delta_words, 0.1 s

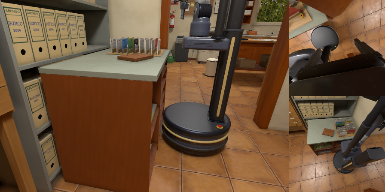R 353 -100 1707, 0 100 0, 29 0 96, 110. Base. Camera 968, 1 38 93, 100 -1 0

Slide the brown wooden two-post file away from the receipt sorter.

R left 16 up 1 near 49 tipaway 0 B500500500
